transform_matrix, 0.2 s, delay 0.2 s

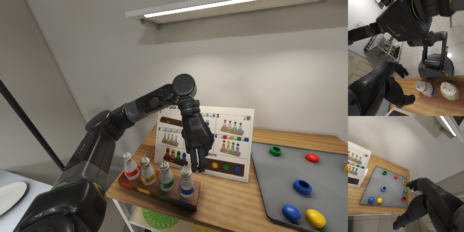R 448 -158 407, 0 0 -100, 100 0 0, 96, tips 15 -12 123, 21 106 124, 4 106 125, -13 107 122, -28 104 102. L 360 209 200, 0 1 -100, 61 79 0, 57, tips 15 -11 124, 24 -83 126, 6 -84 125, -10 -41 63, -22 -39 55. Base. Camera 124 59 511, 65 58 -49, 63 -77 -7
right matrix: 0.002 1.000 0.001 0.448 1.000 -0.002 -0.001 -0.158 -0.001 0.001 -1.000 0.407; gripper: 0.096; thumb: 0.015 -0.012 0.123; index: 0.021 0.106 0.124; middle: 0.004 0.106 0.125; ring: -0.013 0.107 0.122; little: -0.028 0.104 0.102
left matrix: -0.792 0.610 0.000 0.360 0.610 0.792 0.006 0.209 0.004 0.005 -1.000 0.200; gripper: 0.057; thumb: 0.015 -0.011 0.124; index: 0.024 -0.083 0.126; middle: 0.006 -0.084 0.125; ring: -0.010 -0.041 0.063; little: -0.022 -0.039 0.055
base: 0.000 0.000 0.000

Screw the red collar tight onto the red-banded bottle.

right matrix: 0.002 1.000 0.000 0.448 1.000 -0.002 0.000 -0.158 0.000 0.000 -1.000 0.408
left matrix: -0.941 0.337 0.001 0.385 0.337 0.941 0.005 0.181 0.001 0.005 -1.000 0.202; gripper: 0.059; thumb: 0.015 -0.010 0.124; index: 0.024 -0.084 0.126; middle: 0.006 -0.085 0.125; ring: -0.010 -0.041 0.066; little: -0.021 -0.039 0.060
